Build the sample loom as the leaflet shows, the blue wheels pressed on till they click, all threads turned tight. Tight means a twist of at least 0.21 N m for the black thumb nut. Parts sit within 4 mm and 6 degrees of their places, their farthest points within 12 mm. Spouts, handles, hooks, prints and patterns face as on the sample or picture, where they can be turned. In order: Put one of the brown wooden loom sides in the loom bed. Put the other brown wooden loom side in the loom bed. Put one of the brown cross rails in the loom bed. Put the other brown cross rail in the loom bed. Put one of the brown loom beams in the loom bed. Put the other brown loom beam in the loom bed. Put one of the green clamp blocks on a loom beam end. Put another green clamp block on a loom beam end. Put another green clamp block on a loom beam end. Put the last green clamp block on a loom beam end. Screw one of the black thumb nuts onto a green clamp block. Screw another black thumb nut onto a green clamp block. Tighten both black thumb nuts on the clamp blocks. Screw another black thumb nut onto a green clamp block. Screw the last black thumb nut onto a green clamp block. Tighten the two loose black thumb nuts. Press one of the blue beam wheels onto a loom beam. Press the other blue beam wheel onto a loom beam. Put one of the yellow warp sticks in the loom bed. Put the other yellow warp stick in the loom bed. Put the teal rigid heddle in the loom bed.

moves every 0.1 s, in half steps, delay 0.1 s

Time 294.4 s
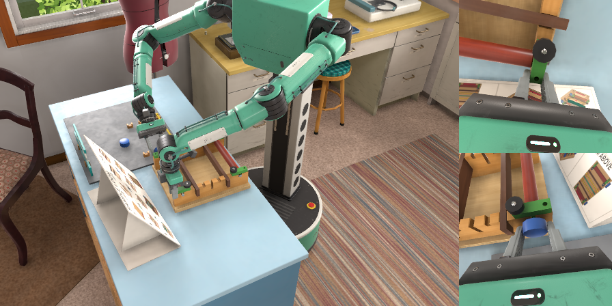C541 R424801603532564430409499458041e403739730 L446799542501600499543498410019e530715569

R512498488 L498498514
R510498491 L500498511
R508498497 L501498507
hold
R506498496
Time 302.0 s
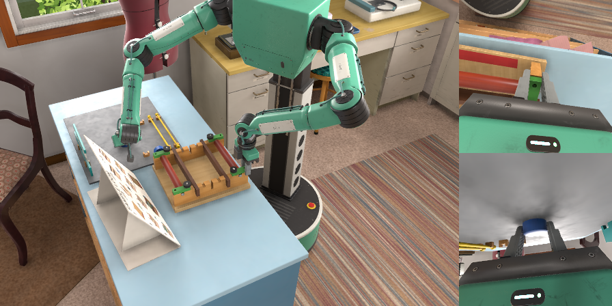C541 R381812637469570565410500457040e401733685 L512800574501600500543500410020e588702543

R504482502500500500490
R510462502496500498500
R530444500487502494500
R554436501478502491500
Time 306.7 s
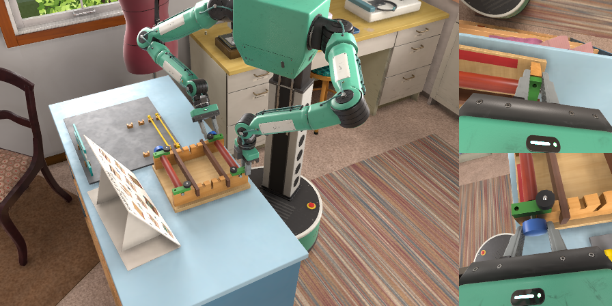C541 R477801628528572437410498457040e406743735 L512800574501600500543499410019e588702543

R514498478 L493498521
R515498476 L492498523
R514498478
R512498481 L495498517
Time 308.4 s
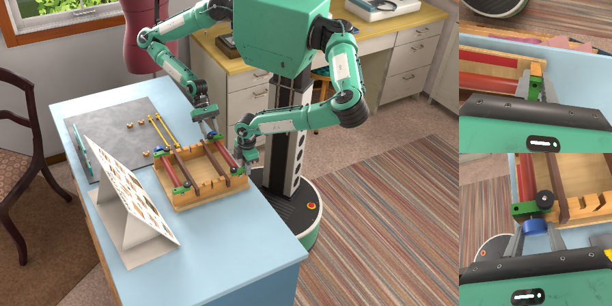C541 R476801628528572436409498458040e406743735 L512800574501600499543499410019e588703543

R499498506 L503498499
R499498506
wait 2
R499498506500500500510 L503498499501500503520
hold
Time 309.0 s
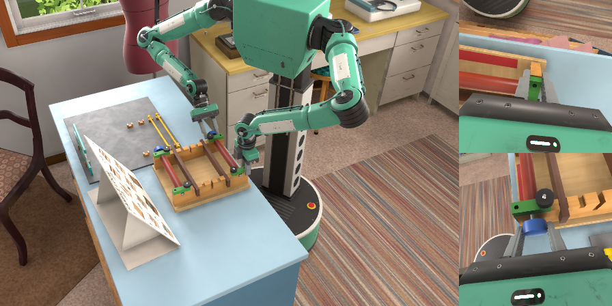C541 R476801628528571436409498458040e406743736 L512800574501600500543499410019e588703543

hold
hold
R499494506 L503490499e496490500
R495486517 L504474500501498498500
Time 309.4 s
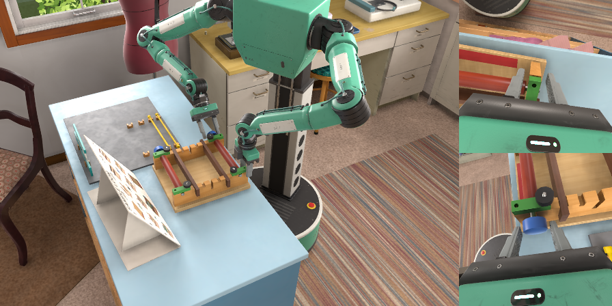C541 R476801629528572436409498458050e406742737 L512799573500600500543500410039e589703543

R479482528506500502500 L506458496502490496500
R456484536517500507500 L511446489502476494500
R436488538525498513500 L513444484503466493500
R428494537530498515500 L514456482506464492500
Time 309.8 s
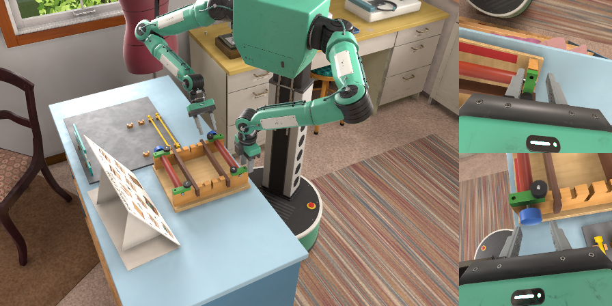C541 R471798634527575440409498458050e403735740 L513791572502600501551500414039e591697543

R426496536532498516500 L513466480508464492540
R424494535532498516500 L515474480508464492540
R423492537532498516471e496478500 L514476482507464494540e515488500
R425490538534498517500e487466494 L514478482507464494540
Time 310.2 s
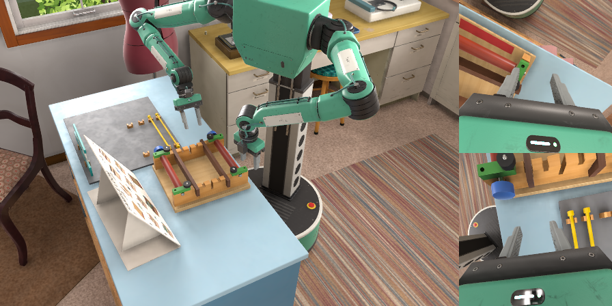C541 R454797642518590460410498456050e399723742 L516784568507599507572500431067e595694543

R426490540534498517500 L514480482507462494524
R421490536532500516500 L514482482507462494500
R429494535530500515500 L513484484509464495500
R437492530527498514500 L512484483509464495500
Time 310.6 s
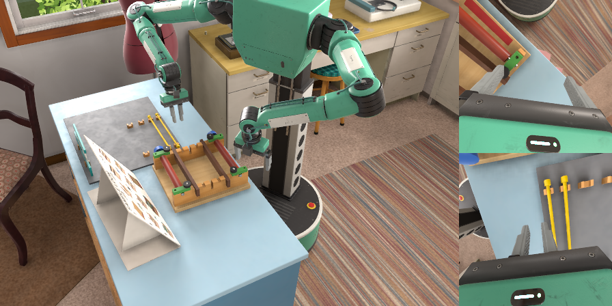C541 R437795650507598483411499455021e397716742 L518780564508599515589500454110e599692543

R453492523521498511500 L512484481510464498500
R471494516514500508500 L512482481510464498500
R485496509507500505500 L512482483510464498500
R496498505 L512484483509464499500e523496503
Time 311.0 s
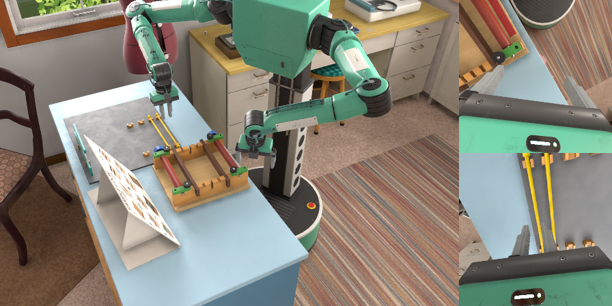C541 R426793655500600499411499454021e397715741 L520776560505597523598500480110e605693543

R501498503502500501500 L512484483509462499500e529494504
L510482482509462499500e529500504
L510482482510464502500e526502505
R502500501 L510482482510464502500
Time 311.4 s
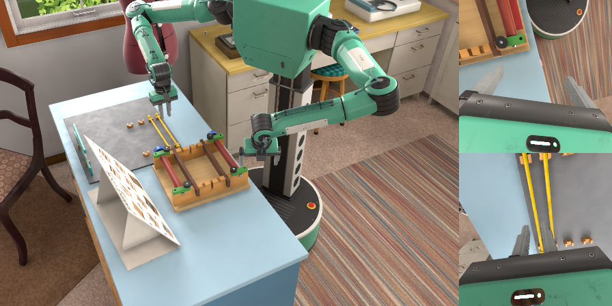C541 R425793656499600501411499454021e397715740 L522773556498595531600499508110e611692544

L511482481510464502500
L509482480509464504500
L508484482509464504500
L508482482509464504500
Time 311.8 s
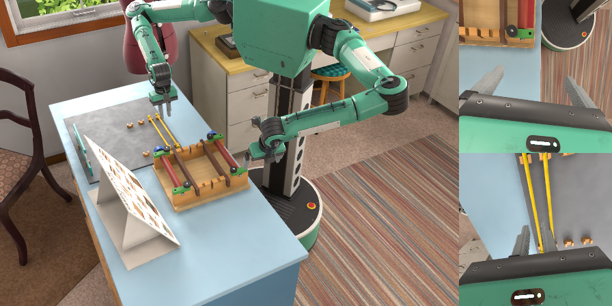C541 R425793656499600501411499454021e397715740 L524769551487593536594500535110e619692546

Re498502499 L508482482509464504500e531496509
L509482480507462505500e533496510
Re498498495 L509482480507464505500e532498512
L509482480508464508500e532502512
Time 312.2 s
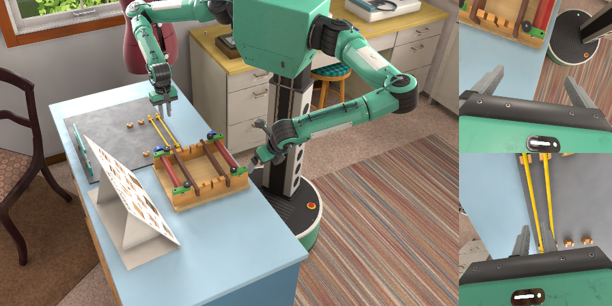C541 R425793656499600501411499454021e397714740 L525766547474590536581499559110e627692548

L508484482508466508500e534504512
L506482481506468507500e526498511
L504488485505476504500
L504492491501484503500
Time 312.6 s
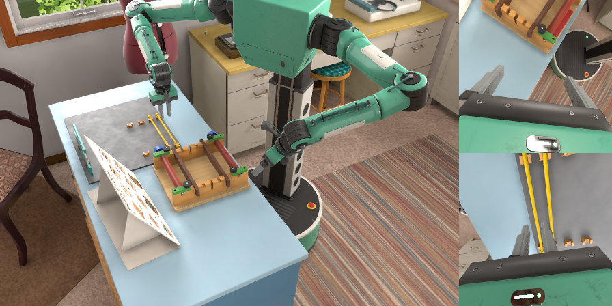C541 R425793656499600501411499454021e396714740 L527762542461586532563499578110e634692551

L502494496501492503500
hold
hold
L501498503
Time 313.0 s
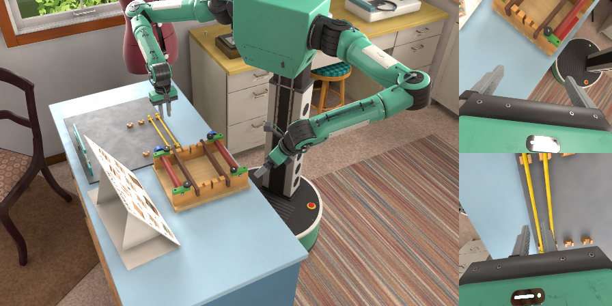C541 R425793656499600501411499454021e396714740 L527761541457585530557499582110e636692552

hold
hold
hold
R501500503 L500498504
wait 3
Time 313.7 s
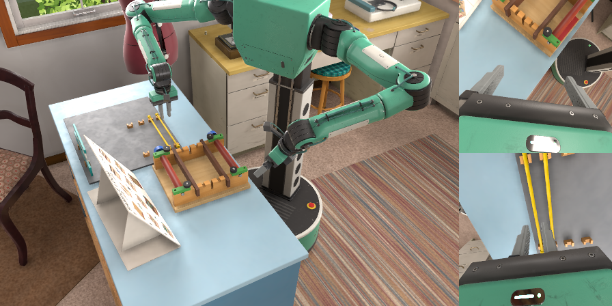C541 R425793656499600501411499454021e396714740 L527761541457585530557499582110e636692552

R502514501
R502530501
R502546501 L502498501
R499554502
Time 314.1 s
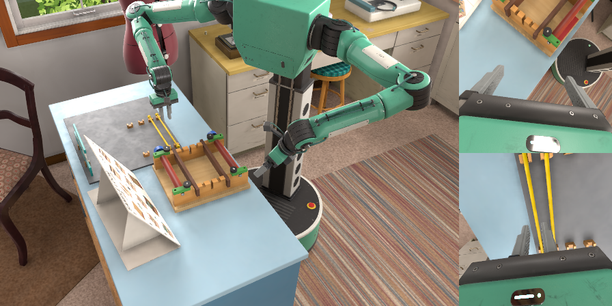C541 R425798656499600501411499454021e397716739 L527761541457585530557499582110e636692552

R501558503
R502554501
R502542501497502501500
R501528503
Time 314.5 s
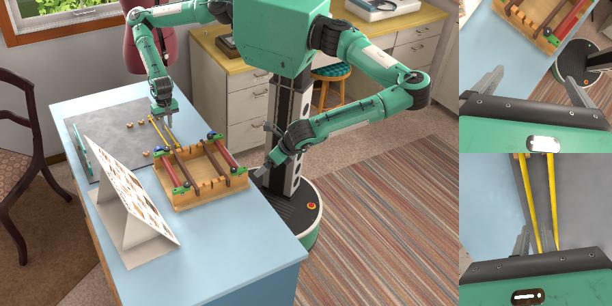C541 R425810656499600501411499454021e397721737 L527761541457585530557499582110e636692552

R501514503
R502506501
hold
hold
